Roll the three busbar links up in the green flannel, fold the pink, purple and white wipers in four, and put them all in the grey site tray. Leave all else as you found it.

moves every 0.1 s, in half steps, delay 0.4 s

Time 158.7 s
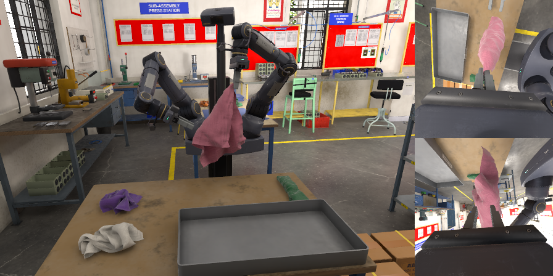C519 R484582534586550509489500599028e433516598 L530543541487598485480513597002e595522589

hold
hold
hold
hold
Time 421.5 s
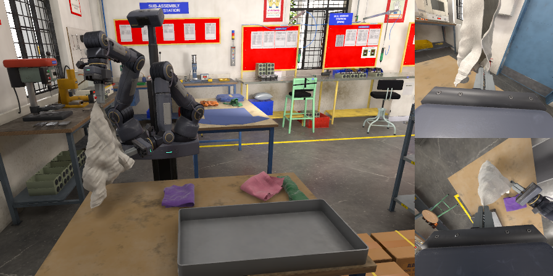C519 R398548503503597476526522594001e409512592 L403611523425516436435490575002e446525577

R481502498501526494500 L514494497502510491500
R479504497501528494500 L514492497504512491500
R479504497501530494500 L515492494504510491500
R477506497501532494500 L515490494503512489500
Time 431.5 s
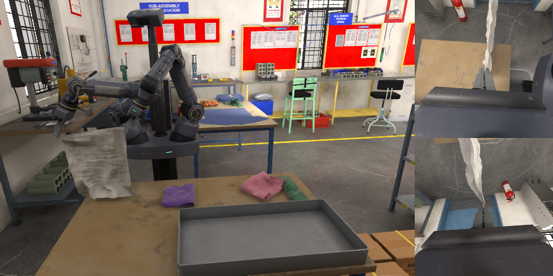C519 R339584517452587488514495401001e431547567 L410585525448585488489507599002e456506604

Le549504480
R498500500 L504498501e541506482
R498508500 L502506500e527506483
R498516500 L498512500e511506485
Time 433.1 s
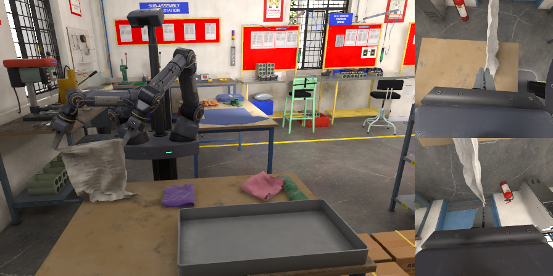C519 R340596508451586487514493401001e430555562 L410596516448585487489509599002e472512587

R506540447494500499500 L510538448494500499500
R506538449494500499500 L511536450494498499500
R507536453494500499500 L511534450494500499500
R507536453494500499500 L509534451494500499500
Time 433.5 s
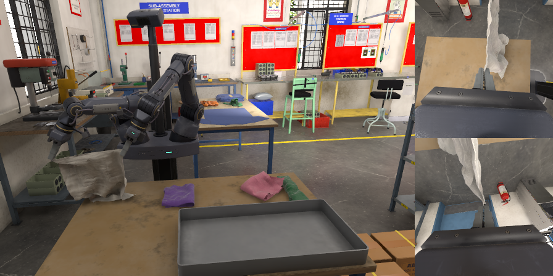C519 R341604497451586484513490401001e428560558 L411604505449584484489512599002e470518578

R507536451494500499500 L511536450494500499500e489540464
R507536451494500499500 L509534453494500499500
R507536451494500499500 L511534452494500499500
R507538451494500499500 L511538450494500499500
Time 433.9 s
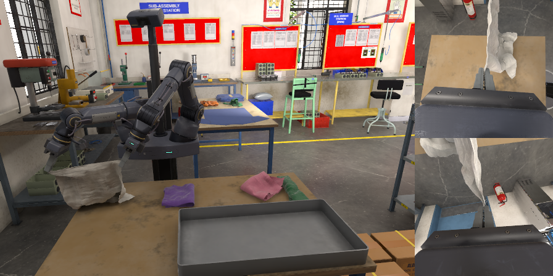C519 R342612487451585481513486402001e425565554 L412612495449584481489516598002e469525570

R507542451494500499500 L511540450494500499500
R507546451493498498500 L511544450492498500500
R508546449491498498500 L510546448492498500500
R506546449492500500500 L512546450492500500500
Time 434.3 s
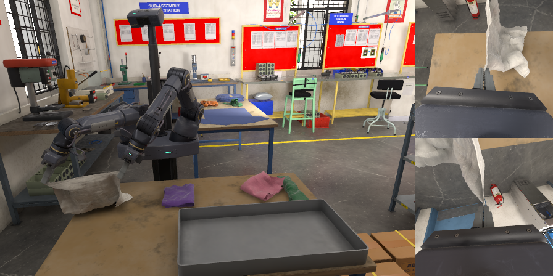C519 R343620477452585478513483402001e422571550 L413620485449583478490519598002e467533563

R507542453492500500500 L511542452491500498500
R507536459493500498500 L510536456491500498500
R507530461491500498500 L509528461491500498500
R506526464491500498500 L509524463492500500500
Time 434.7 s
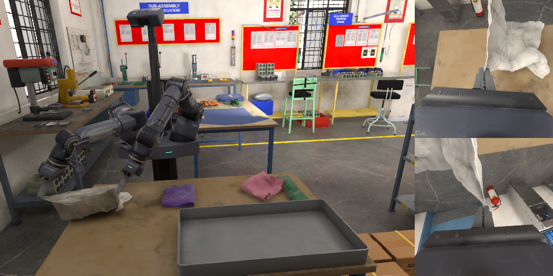C519 R344629467453584474514478403001e417577546 L414629475450582474489523597002e466544556

R506522466490500500500 L510522467492500500500
R506518472492500500500 L509518471492500500500
R503514479494500499500 L507512478492500500500
R501506487496500499500 L507506486494498499500
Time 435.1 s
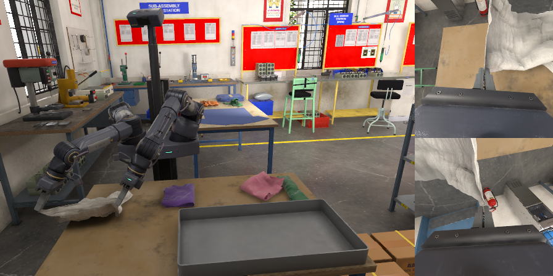C519 R345637457453583471513474404001e412583543 L415637465450582471490528595002e465555551

L505502495
R500498500
hold
L504496501
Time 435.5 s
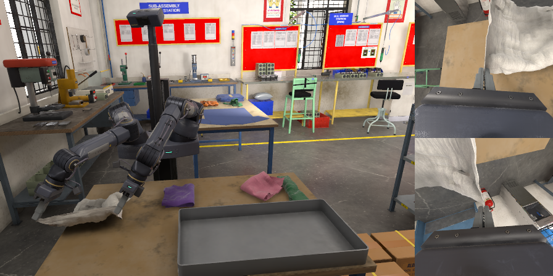C519 R346642451453582467513469406001e408586541 L416641459450580467490533594002e465563549

hold
R500496502498500500500 Le511510495
Le521512495
Le529514493
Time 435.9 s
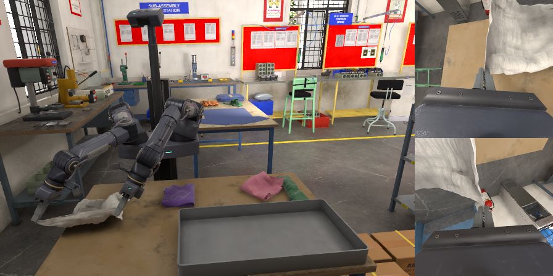C519 R346642450453582466513468406001e408587541 L416642458451580465489534593002e464564549

Le529516493
Le527518493
Le529522493
R499494506 L501494506500500498500
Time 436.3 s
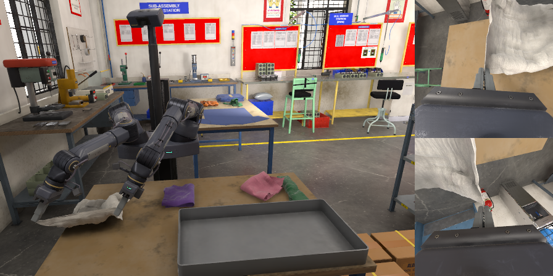C519 R346642450454581465513468406001e408587541 L416642458451580465489534593002e466564548

R498490511500500498500 L501488512499500496500
R497480521501500496500e506486501 L499480521500498492500
R495468532502498493500e514478507 L497468532503494485500
R496460544502496491500 L498458544505492480500
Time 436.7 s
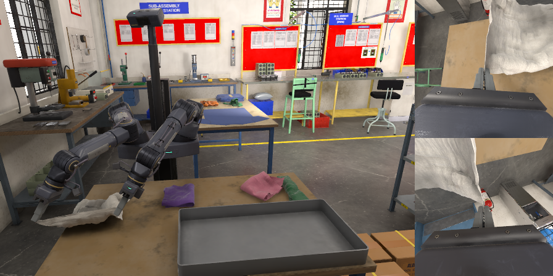C519 R346642450454581465513468406001e408587541 L416642458451580465489534593002e472567547

R494452551504496491500 L496450552505492478500
R495448555504498491500 L495448557505492476500e465428533
R495446555505498495500 L495448557506492476500
R495446557505498497500 L495446555507494478500
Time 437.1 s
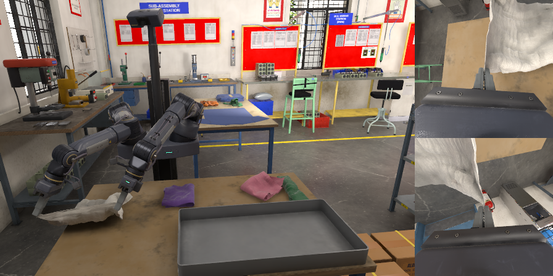C519 R345638454456583466513468406001e410584542 L416639462456583465490534594002e471560549

R495444557506500499500 L495444557509494479500
R496440559506502501500 L494440559511494477500
R494438561509500502500 L494438561513494476500
R493432565511500502500 L491434566513496476500
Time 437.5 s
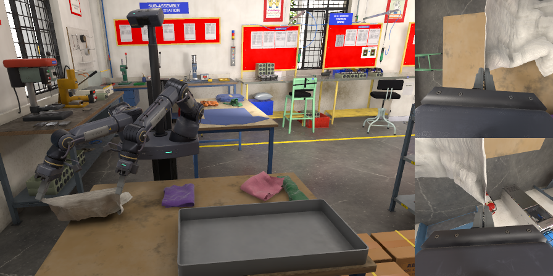C519 R344627465462586467514470406001e415573545 L415627473474591467489532594002e465544556

R494432567513500501500 L494432567513496478500
R493434565513502501500 L492434568512496483500
R493440563511502502500 L495440563512496489500
R494444561511500502500 L494444559511496493500
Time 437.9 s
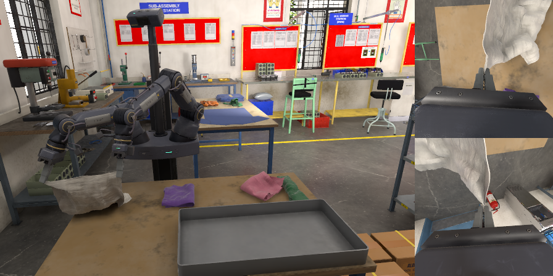C519 R343617476462588471514474404001e420564550 L414617484488595472490527596002e457534565

R496446559509500502500e509474518 L496448559509498496500
R495450557508500500500e506478517 L493450557508500498500
R495450557506500501500 L495452557508500500500
R494454553506500501500 L495456555509500502500
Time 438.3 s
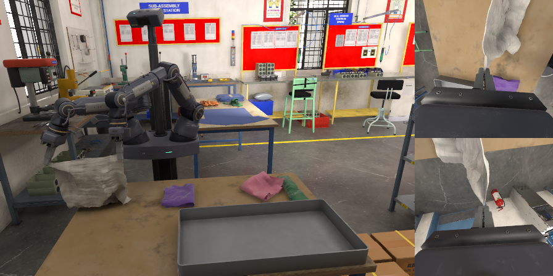C519 R341602490461590479514483402001e422555555 L412602498501598481489519598002e453526573

R496456550506502501500 L496458552507500502500
R496462550506502501500 L495462548506500501500
R496468544506500501500 L496468544506500501500
R495474540504500501500 L495472540
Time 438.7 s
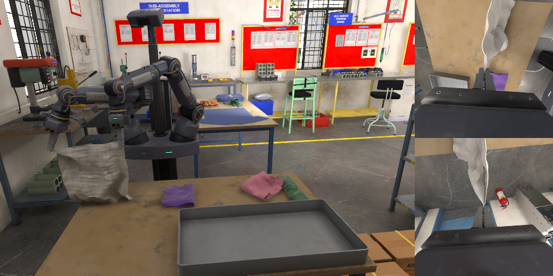C519 R340594500461591483514488402001e424550559 L411593508502599486489515598002e455520579

R496478536504500501500 L497478538504500501500
R497482532504500501500 L498482533
R498486525 L498488525504500501500
R498492519 L498492517
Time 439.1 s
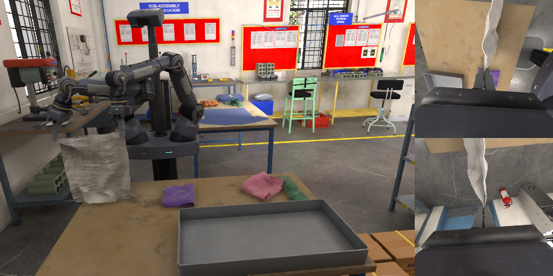C519 R339586510461591487514491401001e425545563 L410586518501599490489510599002e457515585

L500496508
R501498504 L501498504
hold
hold
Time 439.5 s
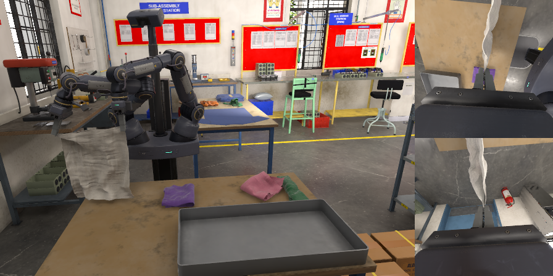C519 R338582516460591489514494401001e426542566 L409582524501600493489507599002e459513588

hold
hold
R502498501
hold
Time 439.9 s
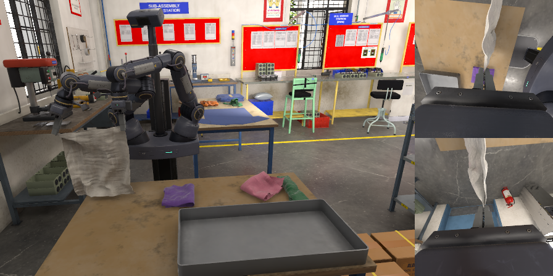C519 R338582517460591489514494401001e426542566 L409582525501600493489507599002e459513588

hold
R503498503
hold
hold
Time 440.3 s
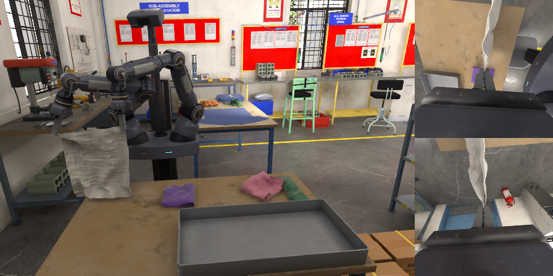C519 R339582517460591489514494401001e426542566 L409582525501600493489507599002e459513588

R500498502
hold
hold
hold
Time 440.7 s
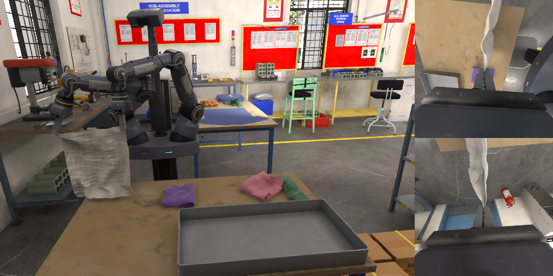C519 R339582517460591489514494401001e426542566 L409582525501600493489507599002e459513588

hold
hold
hold
hold
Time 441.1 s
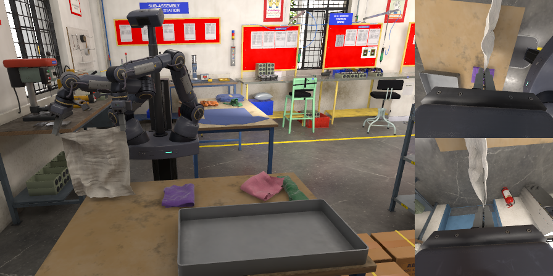C519 R339582517460591489514494401001e426542566 L409582525501600493489507599002e459513588

hold
hold
hold
hold
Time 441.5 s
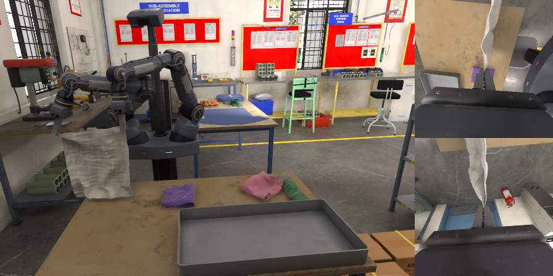C519 R339582517460591489514494401001e426542566 L409582525501600493489507599002e459513588

hold
hold
hold
hold
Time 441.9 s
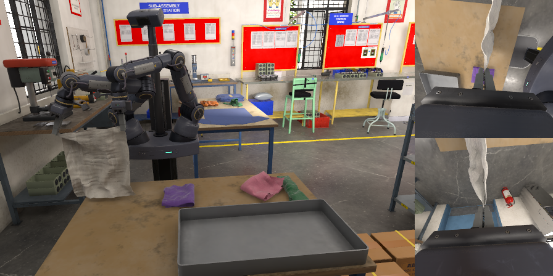C519 R339582517460591489514494401001e426542566 L409582525501600493489507599002e459513588

Le506502492
Le515504484
Le521508478
Le523510476
Le523512476
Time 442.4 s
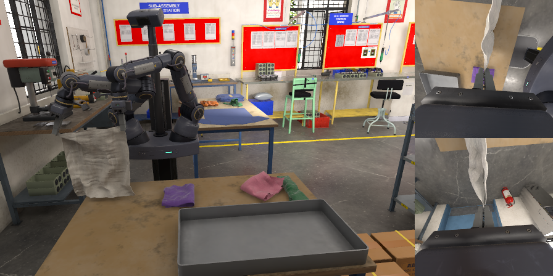C519 R339582517460591489514494401001e426542566 L409582525501600493489507599002e459513588

R500500502 L501500504e518510479
R500504502501500498500 L503506503500500498500e509508487
R500512502501500494500 L505512503
R500518502500500492500 L508518500501500496500
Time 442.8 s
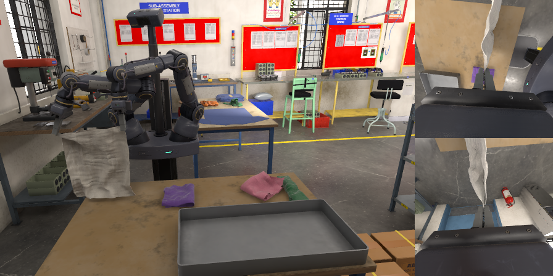C519 R339582517460591489514494401001e426542566 L409582525501600493489507599002e463514585

R500522500500500492500 L508522500501500496500
R501524498501500494500 L508526498501500496500
R502526491501500496500 L505526495
R502524483 L504524483
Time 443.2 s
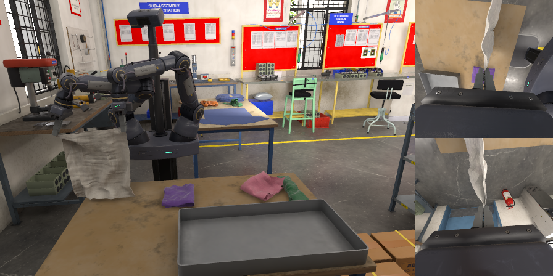C519 R339584517463592489514494401001e425542566 L410584525502600493489507599002e465515582

R499522471 L501522471498500500500
R501524461498500499500 L501522461
R501526454496498499500 L501526454496500499500
R501530452494500499500 L502530450496500499500
